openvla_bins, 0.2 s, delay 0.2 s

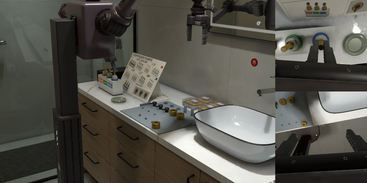R 282 -247 1658, 0 96 29, 44 26 -86, 110. L -163 -152 2451, 24 90 37, 36 27 -89, 11. Base. Camera 746, 0 -96 -29

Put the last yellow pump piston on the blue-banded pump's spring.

128 128 128 128 128 128 255 128 128 128 128 128 128 16 128 128 128
